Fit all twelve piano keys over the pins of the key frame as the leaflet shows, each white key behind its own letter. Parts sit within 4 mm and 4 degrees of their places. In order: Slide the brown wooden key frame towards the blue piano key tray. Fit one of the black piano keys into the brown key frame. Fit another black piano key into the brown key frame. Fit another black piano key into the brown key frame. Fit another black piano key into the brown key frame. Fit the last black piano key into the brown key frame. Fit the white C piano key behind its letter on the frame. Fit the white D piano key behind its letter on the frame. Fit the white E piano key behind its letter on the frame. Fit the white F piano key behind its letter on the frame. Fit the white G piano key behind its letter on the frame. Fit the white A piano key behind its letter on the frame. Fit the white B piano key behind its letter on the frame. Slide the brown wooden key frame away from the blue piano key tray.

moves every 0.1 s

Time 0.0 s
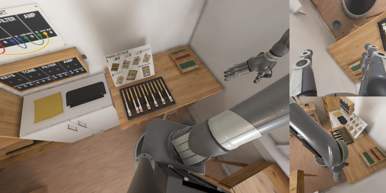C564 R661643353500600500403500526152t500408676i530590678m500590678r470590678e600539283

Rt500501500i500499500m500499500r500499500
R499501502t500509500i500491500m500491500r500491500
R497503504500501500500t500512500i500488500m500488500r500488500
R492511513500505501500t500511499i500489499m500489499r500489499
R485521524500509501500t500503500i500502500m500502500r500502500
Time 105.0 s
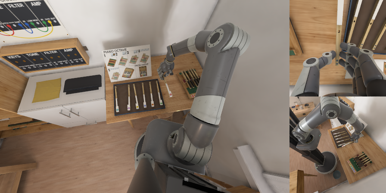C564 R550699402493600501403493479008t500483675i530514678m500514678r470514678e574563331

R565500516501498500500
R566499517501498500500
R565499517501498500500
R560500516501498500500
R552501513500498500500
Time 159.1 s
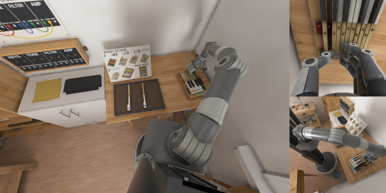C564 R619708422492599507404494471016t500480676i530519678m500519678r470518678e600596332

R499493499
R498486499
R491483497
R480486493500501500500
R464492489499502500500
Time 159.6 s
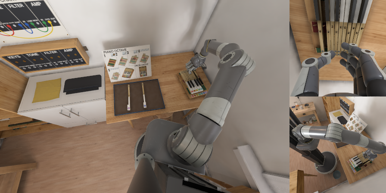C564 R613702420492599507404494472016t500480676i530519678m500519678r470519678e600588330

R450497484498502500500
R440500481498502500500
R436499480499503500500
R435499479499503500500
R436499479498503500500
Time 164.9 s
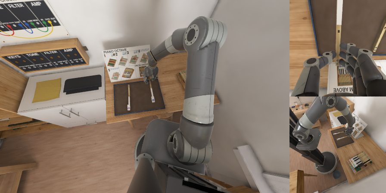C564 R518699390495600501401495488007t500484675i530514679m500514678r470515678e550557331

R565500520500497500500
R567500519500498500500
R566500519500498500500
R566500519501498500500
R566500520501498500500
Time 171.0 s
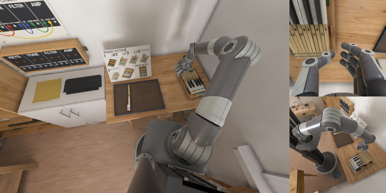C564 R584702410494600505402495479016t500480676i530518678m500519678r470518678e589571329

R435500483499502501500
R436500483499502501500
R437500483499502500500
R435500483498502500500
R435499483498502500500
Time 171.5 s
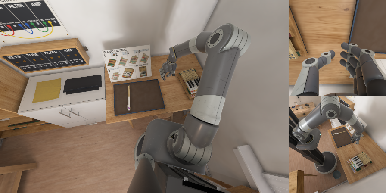C564 R548702401494600504402495483016t500480676i530518678m500519678r470518678e571563332

R436500482499502500500
R436499483499502500500
R436499483499502500500
R436500483499502500500
R436500483499502500500
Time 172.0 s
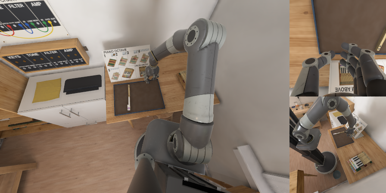C564 R513702392495600502401495487016t500480676i530518678m500519678r470518678e550559333

R436500483499502501500
R436500483499502501500
R437500483499502500500
R439505483499502500500
R445511485
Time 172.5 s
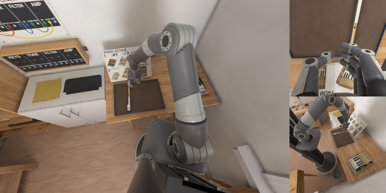C564 R478703383495600500401495491016t500480676i530518678m500519678r470518678e528562333

R460519489500501500500
R475523493
R488518497
R496510499500500501500
R500504499
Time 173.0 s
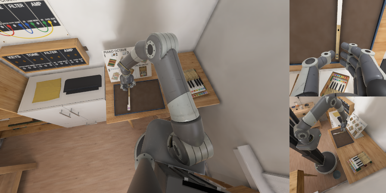C564 R465712379495600500400495492016t500480676i530518678m500519678r470518678e518570334

hold
hold
hold
hold
R500502500
R499505500
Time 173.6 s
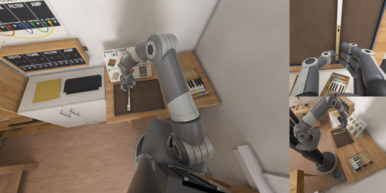C564 R465713380495600500400495492016t500480676i530518678m500519678r470518678e518570335

R499509500
R500512500
R501514500
R501513500
R501510500
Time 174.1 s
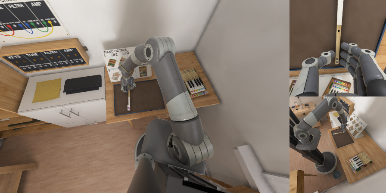C564 R465719379495600500400495492016t500480676i530518678m500519678r470518678e516575336

R500507500
hold
hold
Rt500504500i500496500m500495499r500497500
Rt500505500i500495500m500494499r500496500
Rt500505500i500495500m500494500r500496500
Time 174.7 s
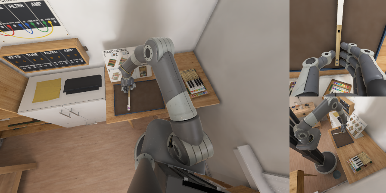C564 R464721379495600500400495492011t500482676i530516678m500516678r470516678e516576337

Rt500501500i500495500m500499500r500496500
Rt500501500i500499500r500500501
Rt500506498i500497499m500497499r500499500
Rt500511496i500496498m500495498r500497498
Rt500514494i500493497m500493497r500494497
hold
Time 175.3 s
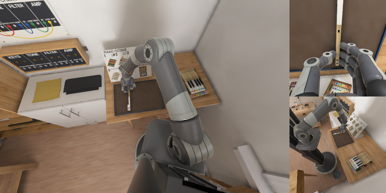C564 R464721379495600500400495492007t500484676i530514678m500514678r470515678e516576337

Rm500492498r500493498
hold
hold
R500494500
R501485500
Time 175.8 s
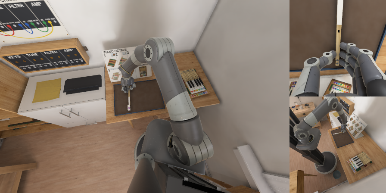C564 R464720379495600500400495492007t500484676i530514678m500514678r470515678e516576336

R503469501
R508457502
R521458505
R535468509499499500500
R550483514499498500500
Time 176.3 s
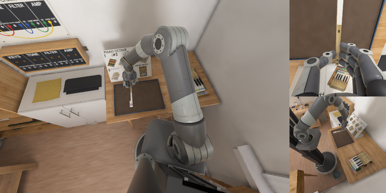C564 R473701382495600501401495492007t500484676i530514678m500514678r470515678e526562332

R560494516500498500500
R565499517500498500500
R566500517500498500500
R566500517500498500500
R566500517500498500500
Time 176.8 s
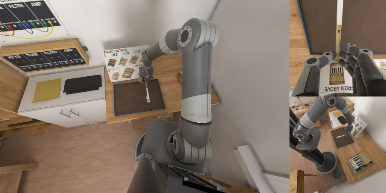C564 R508700391494600501401494487007t500484676i530514678m500514678r470515678e548559333

R565500517
R565500517501498500500
R565500517501498500500
R566500517501498500500
R566500518
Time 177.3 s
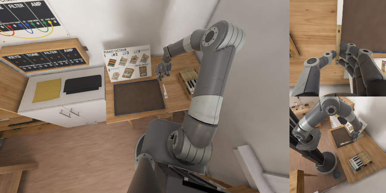C564 R544700400493600502402494484007t500484676i530514678m500514678r470515678e569561331

R566500518501498500500
R565500517501498500500
R565500517501498500500
R565500517
R565500517501498500500
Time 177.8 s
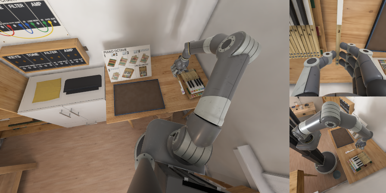C564 R580700409493600503402493480007t500484676i530514678m500514678r470515678e587570329

R564500517
R565500518501498499500
R565500518501498500500
R564500517501498500500
R557500514
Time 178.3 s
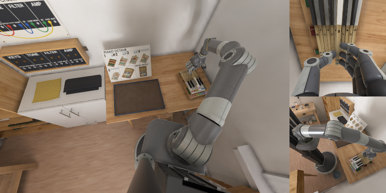C564 R616700418492600503403493476007t500484676i530514678m500514678r470515678e599587330

R547500513501499499500
R534502510501499499500
R522505506
R511506503
R504506502
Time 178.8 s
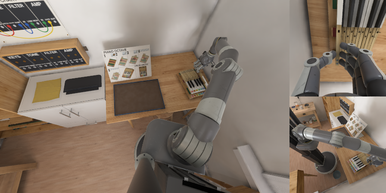C564 R633701422492600504404493475007t500484676i530514678m500514679r470515678e600604333

R501505501
hold
R500499500500499500500
hold
hold
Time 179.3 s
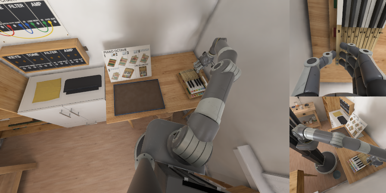C564 R633703423492600504404493474007t500484676i530514678m500514679r470515678e600605333

Rt500512496m500492497r500493497
hold
hold
R500500501501500500500
R499502502
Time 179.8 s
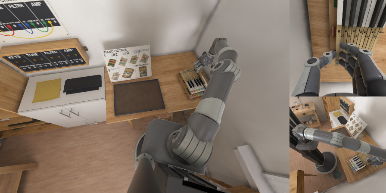C564 R633703423492600505404494474007t500484676i530514678m500514678r470514678e601605333

R499504501
R499506500501500499500
R500508500
R500509500
R500509500501500501500
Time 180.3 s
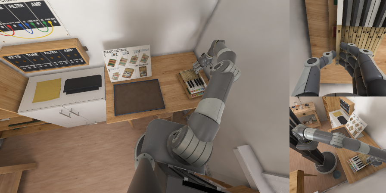C564 R633707423493600506404495474007t500484676i530514678m500514678r470514678e601606333

R500508500
R500505499502500500500
hold
R500500500
hold
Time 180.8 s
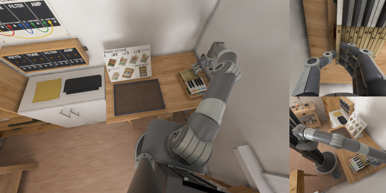C564 R633709423492599508404495473007t500484676i530514678m500514678r470514678e602606332

hold
hold
Rt500506498i500497499m500496498r500497499
Rt500501500i500499500m500499500r500499500
Rt500498500i500502500m500502500r500502500
Rt500497500i500503500m500503500r500503500
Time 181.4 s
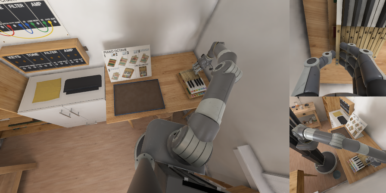C564 R633709423492599508404495473010t500482677i530515678m500515679r470515678e602606332

Rt500497500i500505500m500504500r500504500
Rt500497499
Rr500501500
Ri500502500
Ri500502500
hold
Ri500501500
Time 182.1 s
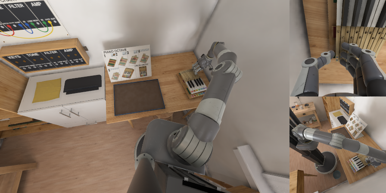C564 R633709423492599508404495474017t500478676i530520678m500519679r470518678e602606332

Ri500499500
Ri500499500
R500496500
R500489500
R500481499t500492500i500508500m500509500r500508500
R500475497500502501500t500484500i500517500m500517499r500517500
R499479494499505502500t500476500i500523500m500522499r500518500
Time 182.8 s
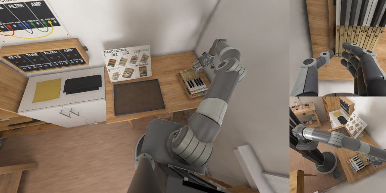C564 R633702423492599508403494475030t500473676i530525678m500525679r470525678e603600331

R499489491499507502500t500473500i500525500m500521500r500521501
R498498489499509502500t500471500i500528500m500525501r500525501
R498500487498511503500t500472499i500529500m500530500r500530500
R498499486498511503500t500470500i500528500m500530500r500529499
R498500486499511503500t500477500i500523500m500525499r500526499
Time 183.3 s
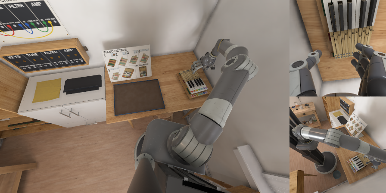C564 R632699416489599508401490492109t500433676i530567679m500566679r470563679e605592327

R498500487499511503500i500514499
R498500486499511503500t500493499i500506499r500509499
R498499487500511503500t500496499
R498500486500511503500
R498500486499511503500
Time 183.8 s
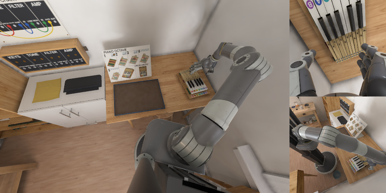C564 R630699409486598510402484514138t500419676i530580678m500580678r470580678e609584321

R498500486499511503500
R498499487500512503500
R497500486500511503500
R498500486500511503500
R498500487500511504500
